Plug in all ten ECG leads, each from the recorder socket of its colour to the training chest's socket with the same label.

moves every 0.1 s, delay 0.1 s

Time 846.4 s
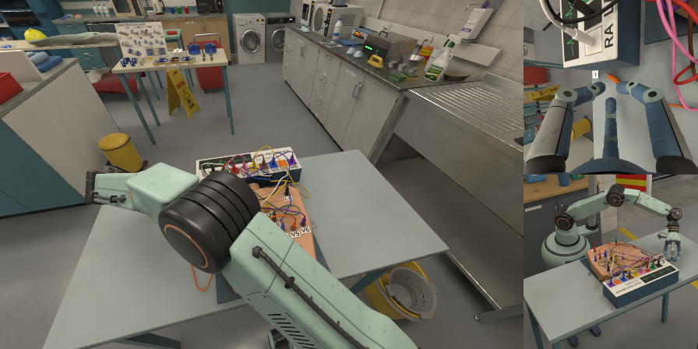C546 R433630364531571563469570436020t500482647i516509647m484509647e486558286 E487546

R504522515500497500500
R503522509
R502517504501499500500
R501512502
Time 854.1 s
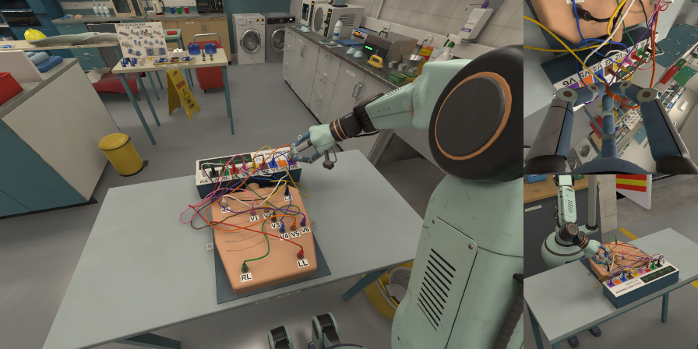C546 R528604375430568522439427530010t500482647i511501645m489501645e556521286 E487546

R506509506501503502500
R503505504
R501502502
hold
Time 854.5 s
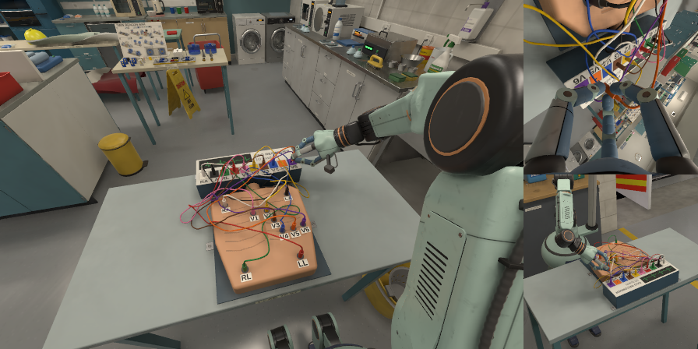C546 R531608378429565527443424532010t500482647i511501645m489501645e558523289 E487546

hold
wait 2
R496503502
R491506505500499500500
R489510510
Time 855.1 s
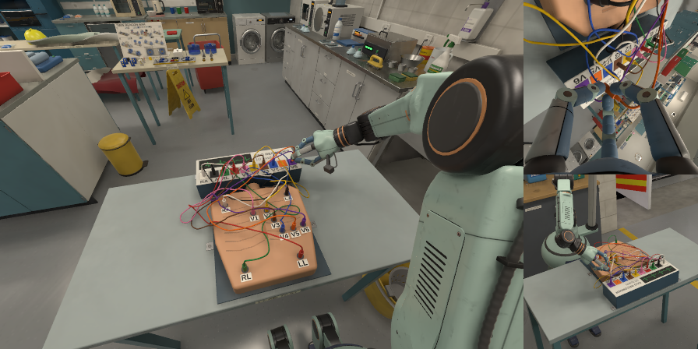C546 R531608379429565527443425532010t500482647i511501645m489501645e558523290 E487546

R489511513499500500500
R491511513
R494508511500500500500
R497506508
